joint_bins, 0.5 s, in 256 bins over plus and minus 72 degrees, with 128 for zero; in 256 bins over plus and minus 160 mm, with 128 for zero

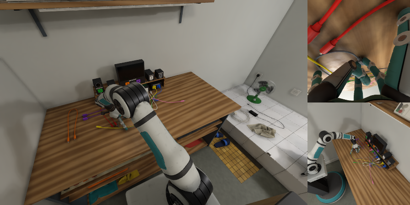R joints -20 46 82 -28 56 110, 672 125 13, 11 -37 -92, 26 -88 39, 26, tips 0 28 100, 112 -36 129, 10 15 148, -12 13 147, -112 -36 129. Torso joints 583. Base. Camera 19 154 735, 67 -30 -68, -41 -91 0

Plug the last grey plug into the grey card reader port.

126 128 128 121 130 134 18 128 128 128 128 128 128 133 124 129 128 128 128 128 128 128 128 128 128 128
